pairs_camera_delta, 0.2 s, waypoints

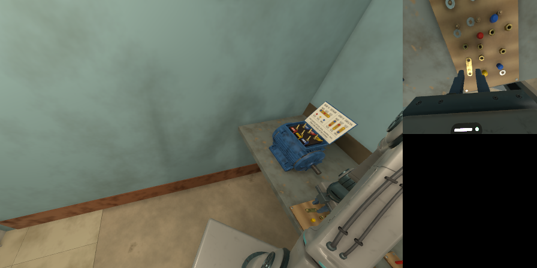R 496 309 666, 0 69 72, 6 72 -69, 24. Base. Camera 749, 0 -69 -73

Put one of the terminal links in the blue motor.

position x=-1 y=+9 z=+11 rotation rx=+0.0 ry=+0.0 rz=+0.0 | base forward=+0 left=+0 turn_left=+0.0
